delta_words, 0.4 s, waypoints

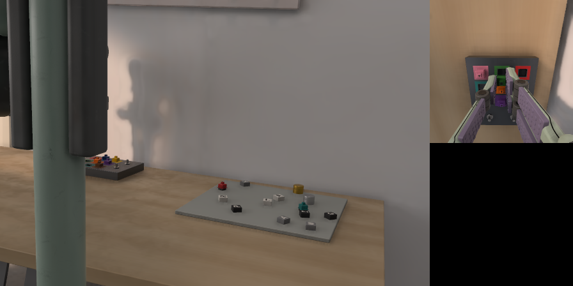R -312 248 1217, 0 100 -1, 36 1 93, 14. Base. Camera 1027, 1 18 98, 100 -6 0

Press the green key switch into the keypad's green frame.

R left 4 down 8 away 2 tipaway 1 close 14 B500500500
